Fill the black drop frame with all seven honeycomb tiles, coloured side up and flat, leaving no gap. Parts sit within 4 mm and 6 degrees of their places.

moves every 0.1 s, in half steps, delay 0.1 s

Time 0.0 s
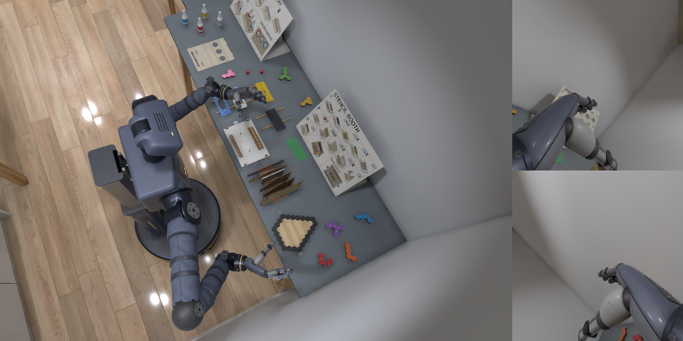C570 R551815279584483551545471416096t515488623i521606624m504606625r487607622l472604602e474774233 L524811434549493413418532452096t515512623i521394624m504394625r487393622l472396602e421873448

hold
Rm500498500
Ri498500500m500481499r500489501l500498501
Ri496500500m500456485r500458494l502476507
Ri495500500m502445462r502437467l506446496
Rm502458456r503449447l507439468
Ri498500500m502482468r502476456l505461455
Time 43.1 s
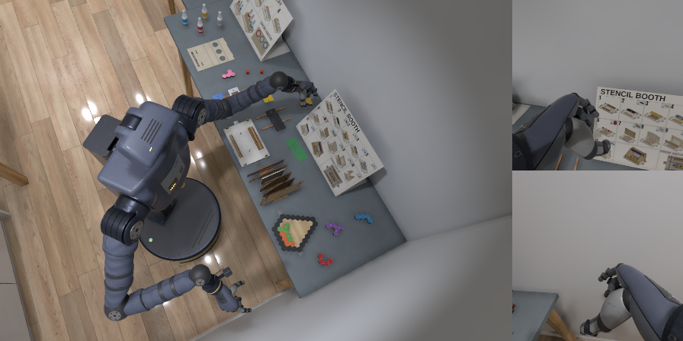C570 R520837244565575513526494404059t515496624i515596626m506543574r490540566l479539559e408824237 L590817450549580464441500419030t515485625i515422625m507457574r490460566l479461559e494836444

L512564587502462499500e485512492
L511574577500462500500
L511582570500460500500
L511590559500460500500
L509598547502462499500
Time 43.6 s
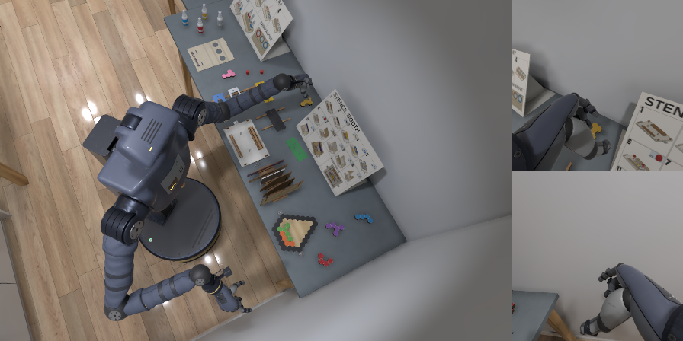C570 R520837244565575513526494404059t515496624i515596626m506543574r490540566l479539559e409824237 L594835473558580483472500404030t515485625i515422625m507457574r490460566l479461559e492839441

L509604537502462499500e504518462
L505608527500462500500e510514460
L506606519500462500500e519510455
L505606509500462500500e526508454
L504594502502466499500e528502460
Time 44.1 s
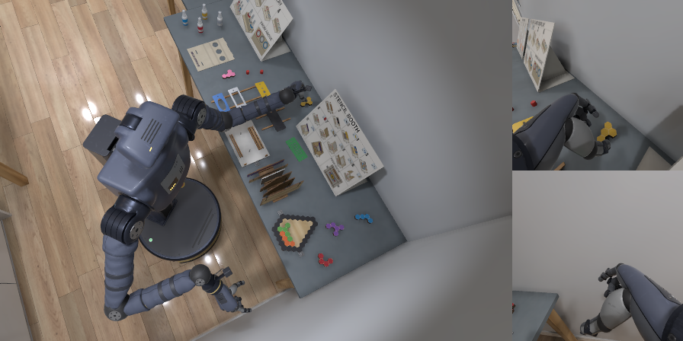C570 R520837244565575513526494404059t515496624i515596626m506543574r490540566l479539559e409824237 L595862485561580504507500400030t515485625i515422625m506457574r490460566l479461559e494843431

L503574497502472499500e526498469
L503548497500482500500
hold
L499504498500498500500
hold
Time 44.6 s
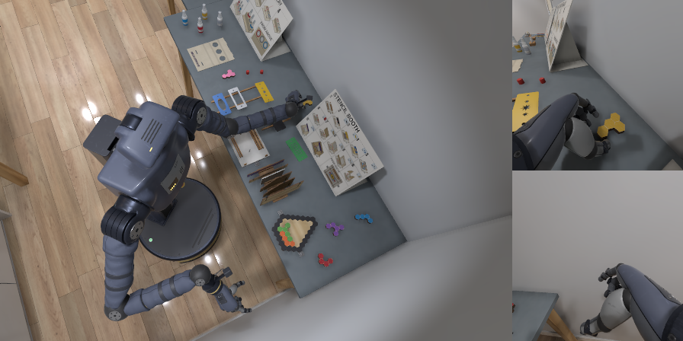C570 R521837244565575513526494404059t515496624i515596626m506543574r490540566l479539559e409824237 L596878485559579517528500404030t515485625i515422625m507457574r490460566l479461559e499843424

hold
hold
hold
L506502500500502500500t500495500i500504501
L510506502
L508510503500502500500t500495499i500504500
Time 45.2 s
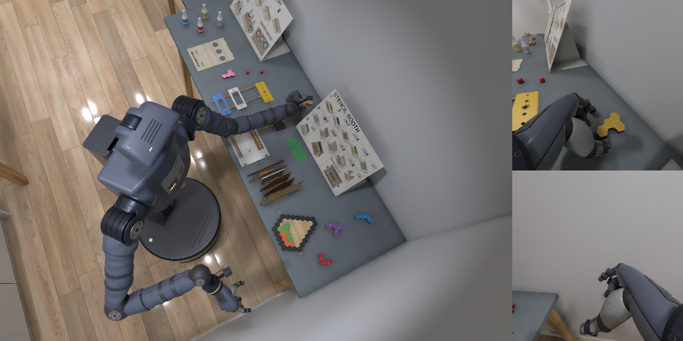C570 R520837244565575513526494404059t515496624i515596626m506543574r490540566l479539559e409824237 L597879485559579516527500404027t515483625i515424625m507457574r490460566l479461559e499843424

L503514500t500495500i500506500
L500514500t500495500i500506500
L500514500i500505500
L498510501t500496500i500506500
L498508501t500495500i500506500
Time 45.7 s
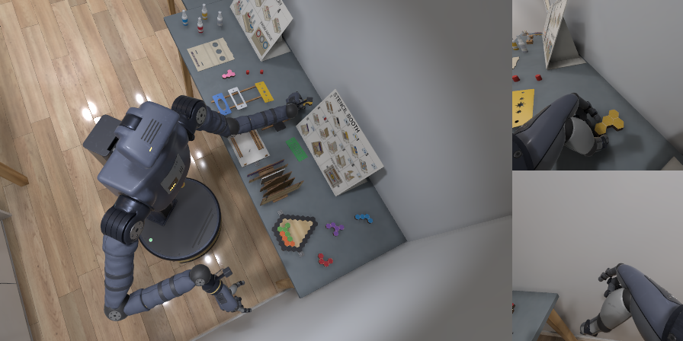C570 R520837244565575513526494404059t515496624i515596626m506543574r490540566l479539559e409824237 L597882486559579516526500404017t515476625i515431626m507457574r490460566l479461559e500842424

Lt500495500i500506500
L500500500t500495500i500506500
Lt500499499i500502499
Lt500495498i501506498m500500499r500500499
Lt501490497i502510497m500500497r500500497l500500498
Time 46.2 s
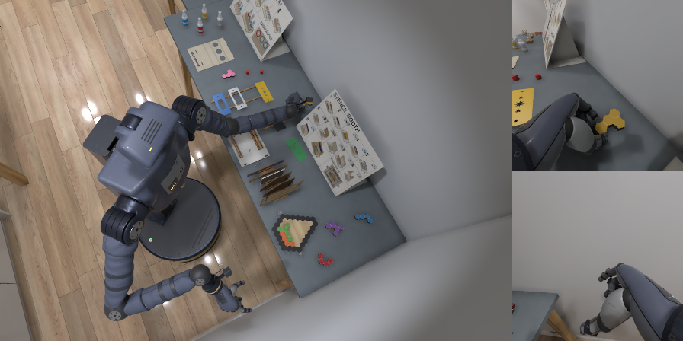C570 R521837244565575513526494404059t515496624i515596626m506543574r490540566l479539559e409824237 L597883486559579516527500404011t515472625i515437626m507456574r490460566l479461559e500842424

Lt501487497i502512497l501500497
L500498500t501488497m500500497r500500497
L500492500m500500497r500500497l501499497
L499478498m500500497r500500497
L495464497500502500500m500500497r500500497l500500498
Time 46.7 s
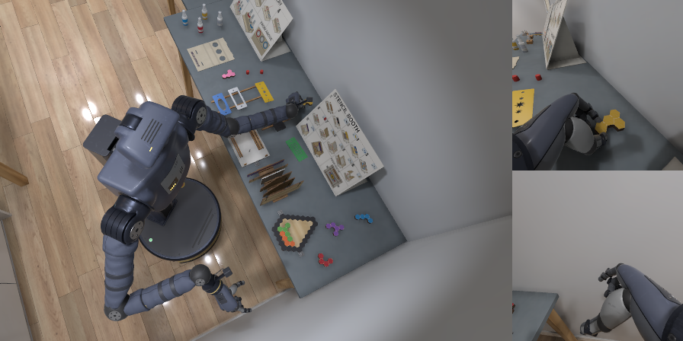C570 R521837244565575513526494404059t515496624i515596626m506543574r490540566l479539559e409824237 L597882486559579516526500404009t515471624i516438626m507456570r490460562l479461556e500842424

L480448489500504500500m500500497r500500497l500500498
L462440477500506500500
L439450463500508500500m500500497r500499498l500499498
L424468455500510500500e417532487
L414486450500512500500m500500497r500499498e406530486
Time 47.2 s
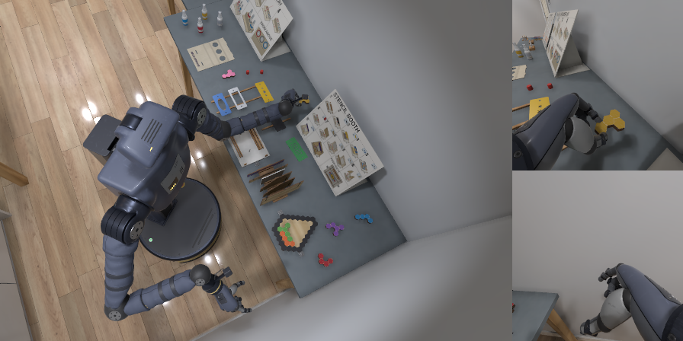C570 R521837244565575513526494404059t515496624i515596626m506543574r490540566l479539559e409824237 L587869479560579513522500402009t515471624i516438626m507456566r490460558l479460553e491847422

L414494450500512500500e400522497
L420500453500510500500m500499498r500499499l500499499e398510520
L428502457500508500500e405498534
L446502468498506501500e429496527
L463502479498504501500r499499499l500499499e452494523
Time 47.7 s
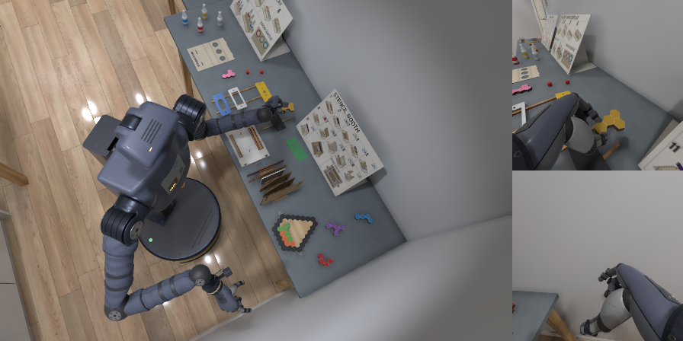C570 R520837244565575513526494404059t515496624i515596626m506543574r490540566l479539559e409824237 L566868467560579508513500401009t515471624i516438626m507455563r490459557l478459551e465851424

L482502489e473494515
L495502497500502500500
hold
hold
B499500499
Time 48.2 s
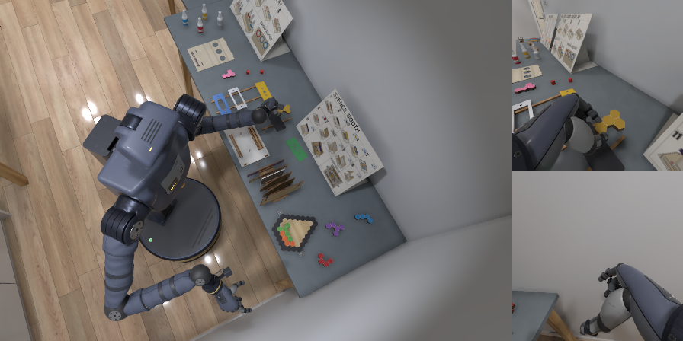C570 R521837244565575513526494404059t515496624i515596626m506543574r490540566l479539559e409824237 L563868465560579507511500401010t515471624i516438626m507455563r490458556l478458551e459850427

B494500491
B484500476
R494498500 L499498498 B473501458
B464502444
R490496501 L495496497 B457503435
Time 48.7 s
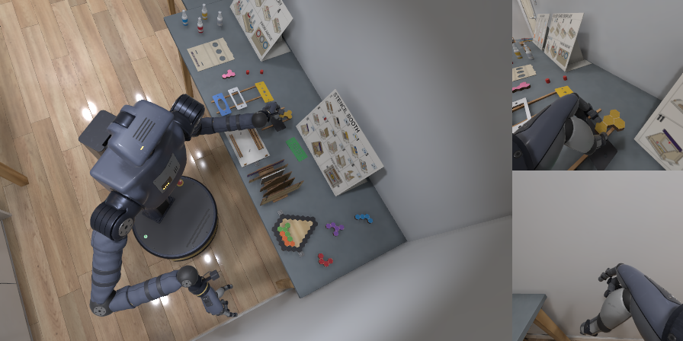C570 R503837240566575507518494402059t515496624i515596626m506543574r490540566l479539559e395824241 L565868455560580501502500400010t515471624i516438626m507455563r490458556l478458551e457850427

B454503433
R498498501 B454503434
B458502439
B464502448
R504502499 L503500500 B473501461
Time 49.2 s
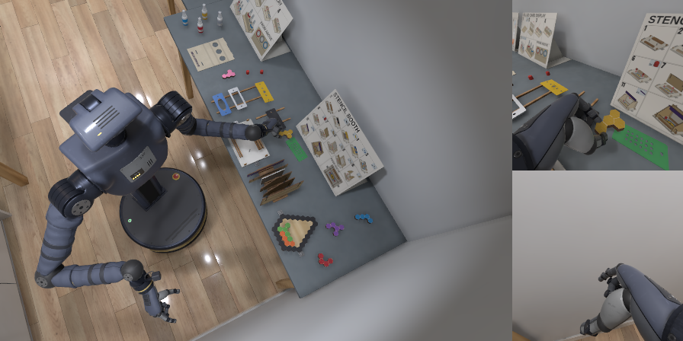C570 R452837237566574491494494400059t515496624i515596626m506543574r490540566l479539559e347824263 L563868431559579487479500402009t515471624i516438626m507455563r490458556l478458551e453850429

L503502500 B485501478
R507502499 L504502502 B495500491
R509502498 L506504500 B500500490
B501500484
B501500486
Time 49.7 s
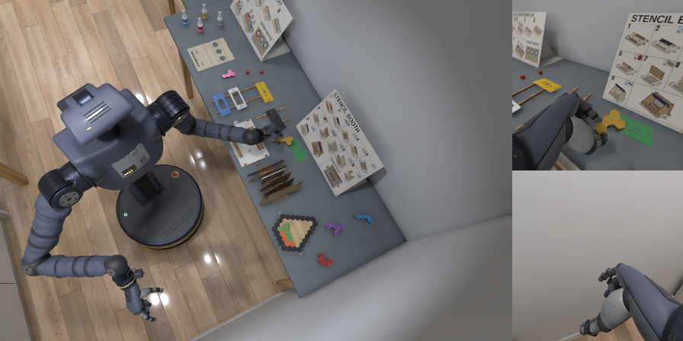C570 R439837237565575486486494401059t515496624i515596626m506543574r490540566l479539559e333824273 L564868423558580483471500404009t515471624i516438626m507455563r490458556l478458551e452850430

R496500501 L496496501
hold
hold
R503500500
hold
